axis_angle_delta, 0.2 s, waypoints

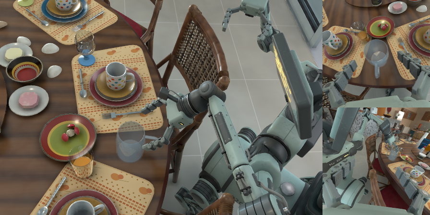R 371 -71 250, -31 90 -30, 95 32 -2, 116. L 405 378 137, 50 48 -73, 69 -72 0, 116. Camera 102 805 980, 30 -50 -81, -76 -64 11

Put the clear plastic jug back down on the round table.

right position: 0.0 -0.1 0.0
left position: -1.2 -1.2 3.0; rotation: -0.89 0.35 0.31 0.8
